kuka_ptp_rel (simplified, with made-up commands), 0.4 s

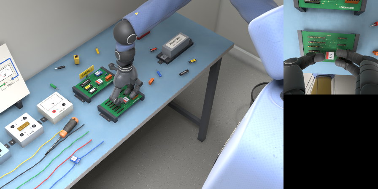R joints 101 30 -117 108 -66 1 -102, 715 -120 46, 2 1 -100, -2 -100 -1, 27, tips 0 -27 159, 15 23 161, -15 23 160. Torso joints 711. Base. Camera -119 744 1373, 44 -51 -74, -75 -66 1

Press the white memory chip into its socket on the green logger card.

PTP_REL {A1 0.68, A2 10.63, A3 3.01, A4 7.24, A5 7.90, A6 -7.80, A7 -0.43}
GRIP(28.9)
SET_thumb({thumb_x 0.0, thumb_y 0.9, thumb_z 0.0})
SET_middle({middle_x 0.0, middle_y 0.9, middle_z 0.2})
